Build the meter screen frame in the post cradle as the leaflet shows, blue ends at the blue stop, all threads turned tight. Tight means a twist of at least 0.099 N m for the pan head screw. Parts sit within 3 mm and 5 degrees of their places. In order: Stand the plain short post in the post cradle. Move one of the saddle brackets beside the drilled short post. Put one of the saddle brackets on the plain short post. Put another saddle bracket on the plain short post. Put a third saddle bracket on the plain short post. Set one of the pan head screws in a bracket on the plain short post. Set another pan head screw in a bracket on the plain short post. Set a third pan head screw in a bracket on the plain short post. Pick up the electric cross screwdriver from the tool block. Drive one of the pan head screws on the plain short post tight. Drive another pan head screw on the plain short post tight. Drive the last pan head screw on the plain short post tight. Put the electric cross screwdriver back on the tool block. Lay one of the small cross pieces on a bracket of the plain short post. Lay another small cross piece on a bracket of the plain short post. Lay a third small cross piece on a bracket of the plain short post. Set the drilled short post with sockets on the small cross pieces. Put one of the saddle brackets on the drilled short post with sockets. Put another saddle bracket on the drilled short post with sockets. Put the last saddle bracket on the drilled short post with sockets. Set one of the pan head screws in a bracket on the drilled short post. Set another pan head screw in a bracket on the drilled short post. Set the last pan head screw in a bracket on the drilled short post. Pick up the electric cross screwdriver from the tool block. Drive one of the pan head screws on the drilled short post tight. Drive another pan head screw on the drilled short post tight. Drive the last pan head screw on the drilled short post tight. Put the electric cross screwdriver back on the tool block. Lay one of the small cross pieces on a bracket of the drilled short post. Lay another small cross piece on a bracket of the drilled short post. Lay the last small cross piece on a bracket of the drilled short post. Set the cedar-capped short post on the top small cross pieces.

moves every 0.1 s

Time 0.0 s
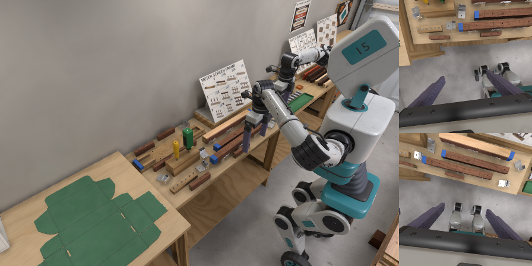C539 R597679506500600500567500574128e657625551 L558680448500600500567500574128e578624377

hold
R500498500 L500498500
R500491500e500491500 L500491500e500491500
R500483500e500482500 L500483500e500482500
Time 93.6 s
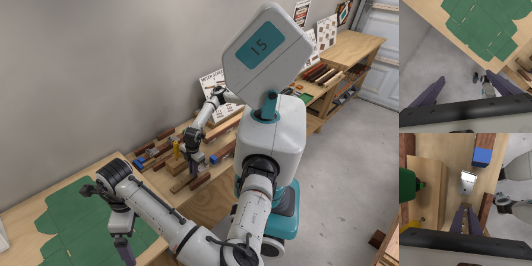C539 R490749464500600500569500428009e526668529 L453668337500600500498500600128e514618296

hold
hold
R500496500
R500490500
R498483499500501500500
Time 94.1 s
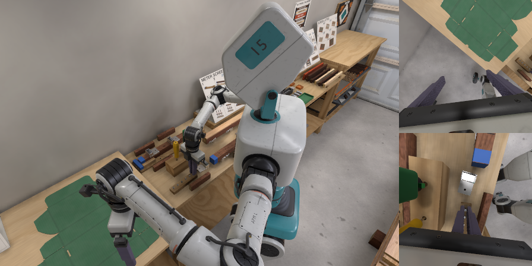C539 R490747464500600500570500428008e526668529 L453668337500600500498500600128e514618296

R495476497500502500500
R485472491500506499500
R471471483500512499500
R459473480500518500500
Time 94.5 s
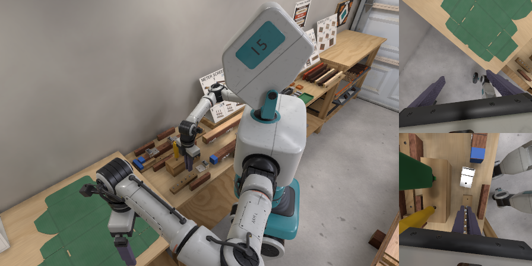C539 R483735461501600500562500422008e520663525 L453668337500600500498500600128e514618296

R451476482500523501500
R447479488500527501500
R446481495500529501500
R447483505500530501500
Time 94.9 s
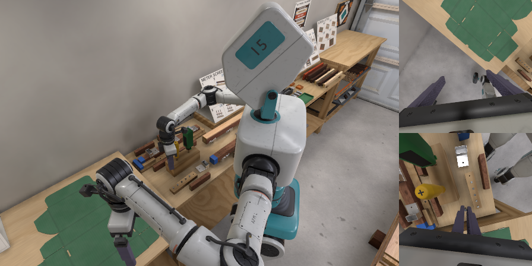C539 R463727455501600500533499406008e510658511 L453668337500600500498500600128e514617296

R450484515501532501500
R455485525501533502500
R460487535500533502500
R467490544500532502500
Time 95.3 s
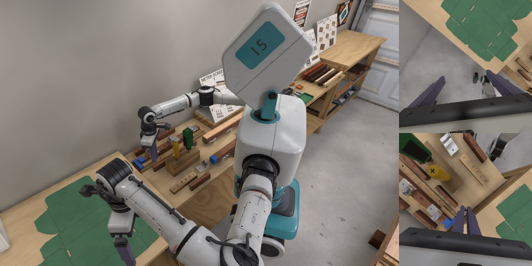C539 R441719466501600499479500402008e506653502 L453668337500600500498500600128e514618296

R476493550501531501500
R484497555501529501500
R491502557501526501500
R498509553501521500500
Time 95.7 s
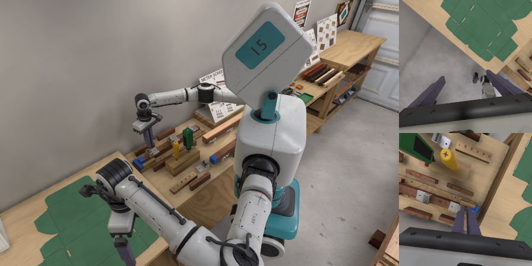C539 R434717489500600500439500421008e507651506 L453668337500600500498500600128e514618296

R503516542500516500500
R504521527500510500500
R502521513501504500500
R501517504
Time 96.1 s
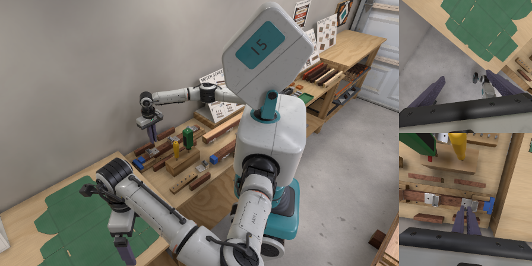C539 R435726501500600500427500432008e509655511 L453668337500600500498500600128e514618296

R499509500
R500504500
hold
R500501500
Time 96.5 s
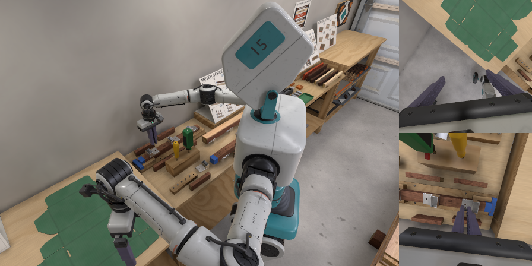C539 R435728501500600500427500432008e509656510 L453668337500600500498500600128e514618296

hold
hold
hold
R500504500
R500508501
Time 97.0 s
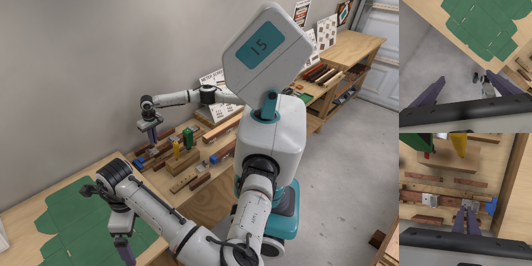C539 R435729501500600500427500432008e509656510 L453668337500600500498500600128e514618296

R500515502
R499519502501500499500
R500517501
R500513500
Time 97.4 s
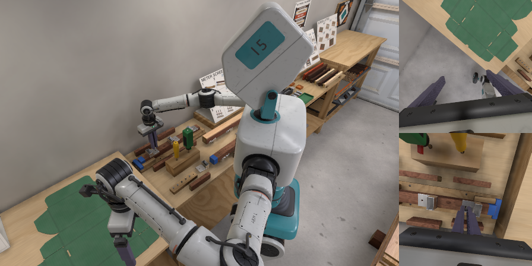C539 R435737502501600501427502432008e508659507 L453668337500600500498500600128e514618296

R500509501
R500506500
R499503500
hold
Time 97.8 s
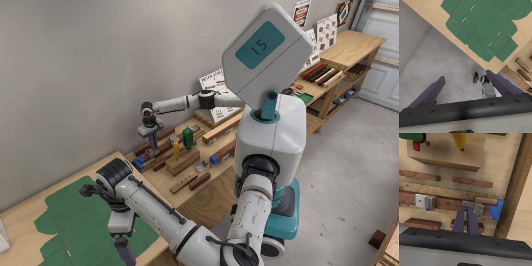C539 R435739502501600501427502432008e508661506 L453668337500600500498500600128e514618296

hold
hold
R500501500
R500503500
R500504500
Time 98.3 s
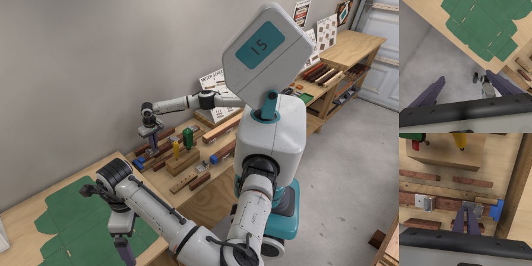C539 R435740502501600501427502432008e508661505 L453668337500600500498500600128e514618296

R500503500
hold
hold
R500502500500500500513
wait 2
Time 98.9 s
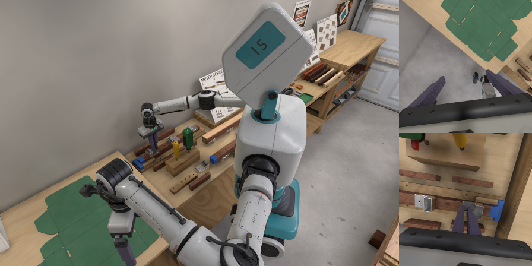C539 R435740502501600501427502432008e508661505 L453668337500600500498500600128e514618296

hold
hold
hold
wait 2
R500493500
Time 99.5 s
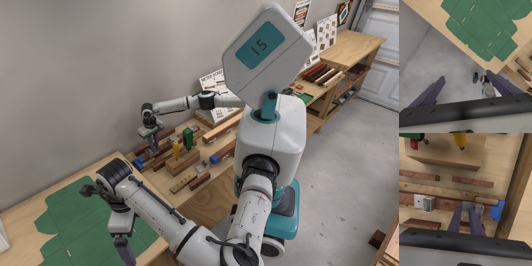C539 R435740502501600501427502432021e508661505 L453668337500600500498500600128e514618296

R499485499
R497478493500498500500
R495474484499495500500
R493474468499488500500
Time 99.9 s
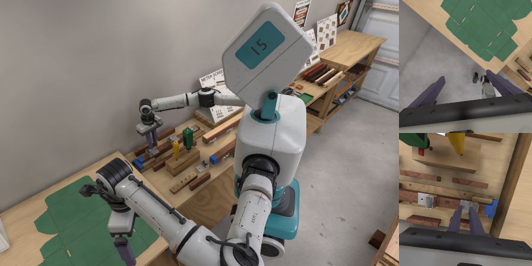C539 R434733500501600501429502430021e508657505 L453668337500600500498500600128e514618296

R493477453500481500500
R498481444500476500500
R505485443500473500500
R514489446500470500500
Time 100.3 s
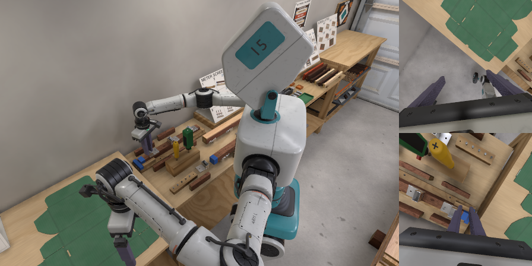C539 R433723476500600501457501410021e504653497 L453668337500600500498500600128e514617296

R522491450499467500500
R532492458499466499500
R540494466499466499500
R548497476499467499500
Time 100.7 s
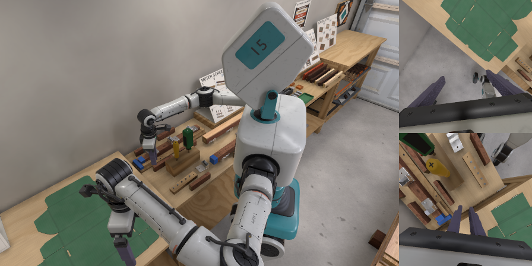C539 R445719457500600501507501400021e506653501 L453668337500600500498500600128e514618296

R554499486499467499500
R557502497499469499500
R558506505499471499500
R555512512499475499500
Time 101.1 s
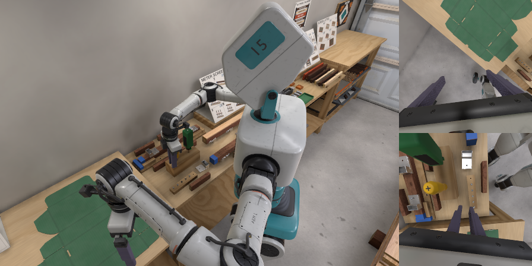C539 R466720454499600501547501412021e512655516 L453668337500600500498500600128e514618296

R547516516500481498500
R533521514500488498500
R518523510500493498500
R508517505
